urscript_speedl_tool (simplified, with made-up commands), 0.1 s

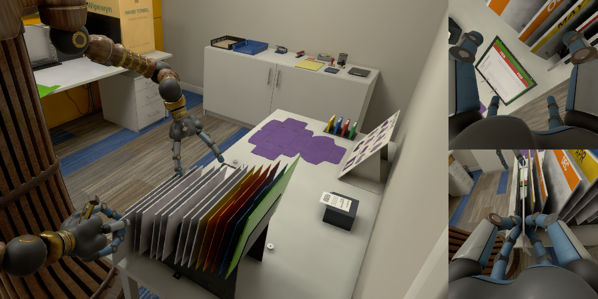R -268 679 658, 40 46 79, 32 74 -59, 19, tips 0 -19 179, 20 0 179, 0 20 179, -20 0 179. L -62 670 992, 38 89 -24, -53 0 -85, 195, tips 0 109 179, 110 0 179, 0 -110 179, -110 0 179. Base. Camera 896, 3 53 85, 100 -6 0

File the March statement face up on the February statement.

right: speedl(in_tool([0.011, -0.009, 0.050, 0.00, 0.00, 0.00]), a=5)
right: rq_move(242)
right: set_thumb([0.000, 0.015, 0.000])
right: set_index([-0.015, 0.000, 0.000])
right: set_middle([0.000, -0.015, 0.000])
right: set_ring([0.012, 0.000, 0.000])
left: speedl(in_tool([0.003, -0.001, 0.000, 0.00, 0.00, 0.00]), a=5)
left: rq_move(0)
left: set_thumb([0.000, 0.000, 0.000])
left: set_index([0.000, 0.000, 0.000])
left: set_middle([0.000, 0.000, 0.000])
left: set_ring([0.000, 0.000, 0.000])
set_base([0.000, 0.000, 0.00])
